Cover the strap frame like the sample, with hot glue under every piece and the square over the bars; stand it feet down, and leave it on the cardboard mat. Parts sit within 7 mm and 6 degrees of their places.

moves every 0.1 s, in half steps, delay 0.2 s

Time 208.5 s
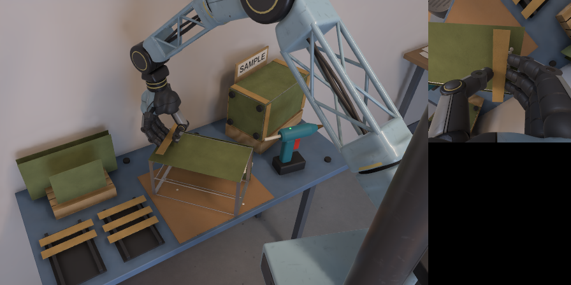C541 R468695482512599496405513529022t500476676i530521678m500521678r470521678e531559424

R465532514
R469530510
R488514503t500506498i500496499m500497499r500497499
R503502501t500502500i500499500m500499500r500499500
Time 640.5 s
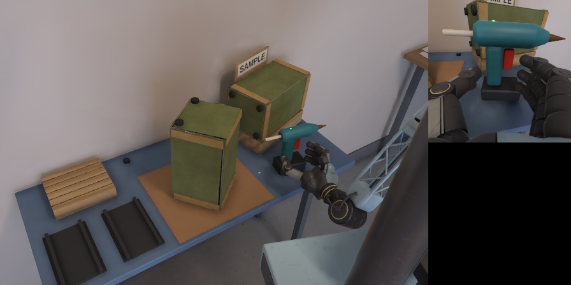C541 R576722494466508594594500534068t500453676i530545678m500545678r470545678e658618448

R490500526
R496500515
hold
hold
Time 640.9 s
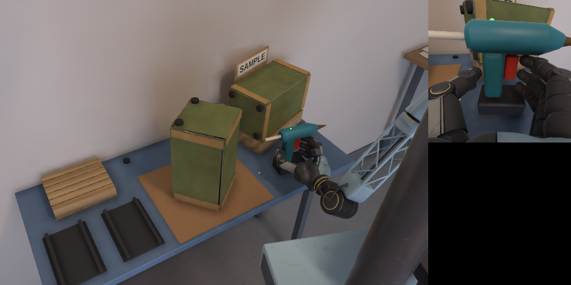C541 R573722500466508594594500534068t500453676i530545678m500545678r470545678e655618450

R500500500t500502500i500498500m500498500r500498500
Rt500505500i500495500m500495500r500495500
Rm500495500
Rt500505500i500495500m500495500r500495500
Rt500501500i500495500m500495500r500495500
Ri500495500m500495500r500495500
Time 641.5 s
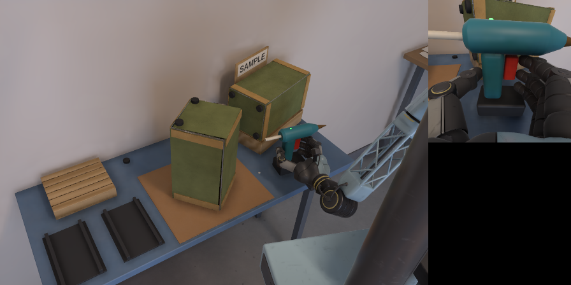C541 R573722501466509594594500534062t500456676i530541678m500541678r470542678e655617450

Ri500500499m500500499r500495500
Ri500501500r500495500
Rm500501500r500495500
Rr500495500
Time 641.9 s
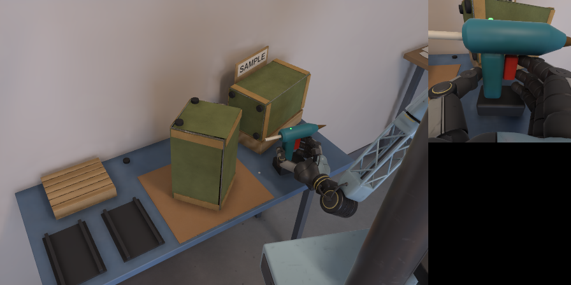C541 R573722501466509594594500534060t500456676i530539678m500539678r470536678e655617450

Rr500495500
Rr500495500
Rr500495500
Rr500495500
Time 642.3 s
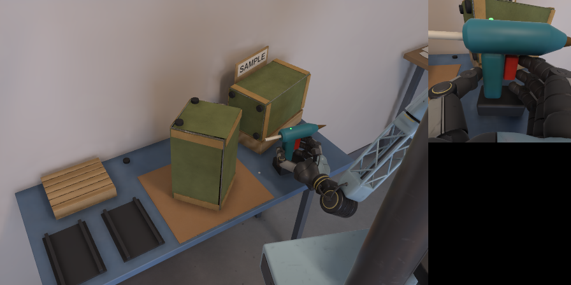C541 R573722501466509594594500534061t500456676i530540678m500540678r470530678e655617450

Rr500495500
Rr500495500
Rr500495500
Rr500495500
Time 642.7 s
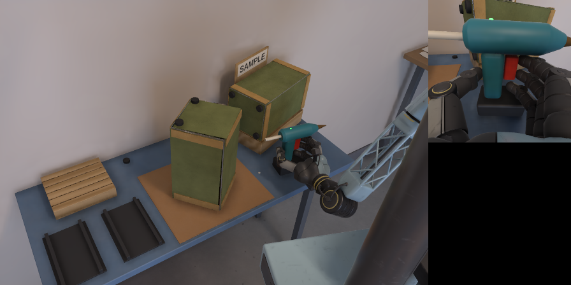C541 R573722501466509594594500534061t500456676i530540678m500540678r470524678e655617450

Rr500495500
Rr500495500
Rr500495500
Rr500495500
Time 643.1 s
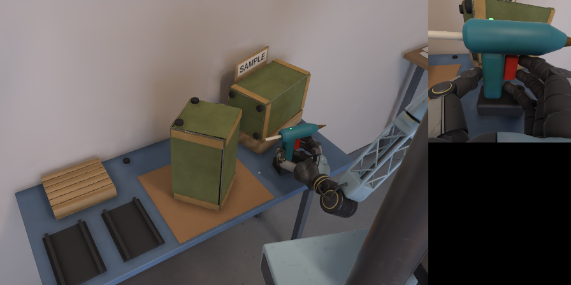C541 R573722501466509594594500534061t500456676i530540678m500540678r470518678e655617450

Rr500495500
Rt500504499i500498499m500498499r500499499
Rt500508498i500496499m500496499r500497498
Rt500511498i500494499m500494499r500496498
Rr500495498
hold
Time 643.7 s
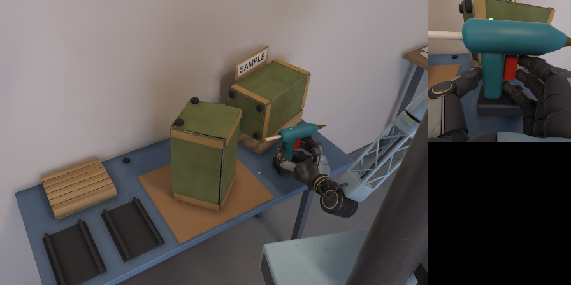C541 R573722501466509594594500534058t500458676i530539678m500539678r470515678e655617450

Rt500510498r500494498
hold
hold
hold
hold
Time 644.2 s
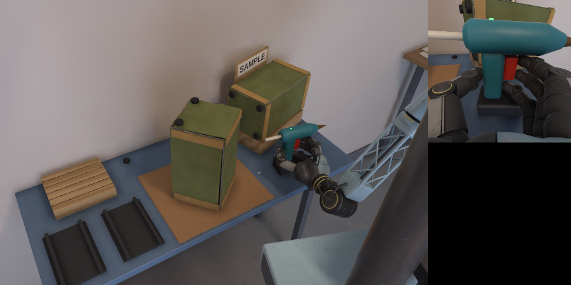C541 R573722501466509594594499534057t500458675i530538678m500538678r470515678e655617450

R501502497
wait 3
R502486499e507490492
R502472499501496502500e505472491
R506466499509478505500e481448502
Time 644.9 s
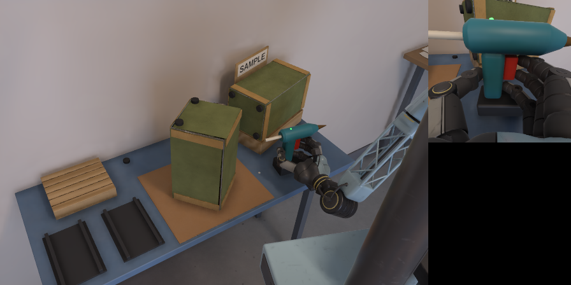C541 R573722501466509594594500534057t500458675i530538678m500538678r470515678e655617450

R513470499515460509500e465444509
R523480496511448510500e483458497
R530490489505444511500e504468489
R535492480495442509500
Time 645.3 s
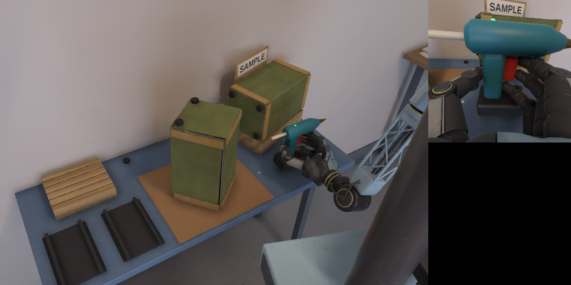C541 R575716500443500582582501557056t500459675i530538678m500538678r470515678e652607450

R534486474483442506500
R527470468470444502500
R516446467462450499500
R498424466457456497500e459390472
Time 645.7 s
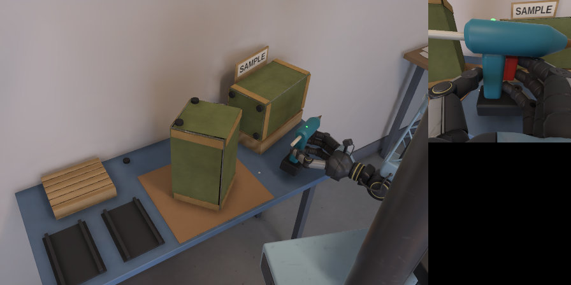C541 R581714495417502556556511582056t500459675i530538678m500538678r470515678e653600447

R481406467453464499500e459384462
R468394468452470500500e456386456
R454386470451474498500e443388456
R445382475452478500500e428394458
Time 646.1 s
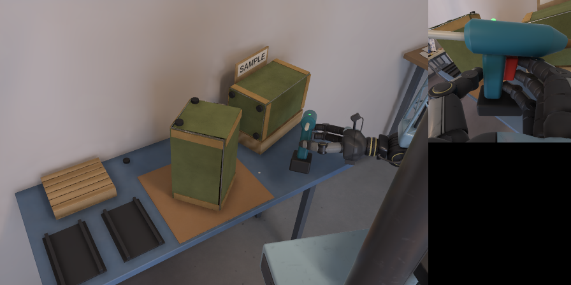C541 R580698487405516527531539587056t500459675i530538678m500538678r470515678e645578442

R436380476452482502500
R430382477452484502500t500508499i500495499r500492497
R425386479453486504500
R421390481454488505500
